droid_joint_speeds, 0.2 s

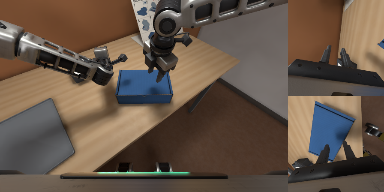R joints 115 21 -117 106 99 -63 -45, 428 -42 172, 16 5 -98, -80 -57 -17, 42. L joints 99 27 -135 105 7 -78 41, 591 189 153, 94 21 -25, -25 -6 -97, 30. Torso joints 415. Base. Head 0 55. Camera 112 0 477, 57 0 -82, 0 -100 0

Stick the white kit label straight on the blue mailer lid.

[0.03, 0.02, -0.01, -0.01, 0.06, 0.00, -0.12, 0.62, -0.75, 0.38, 0.23, -0.08, -1.27, -0.87, 0.02, 0.73, -0.007, 0.000, 0.000, 0.00, 0.00, 0.00]
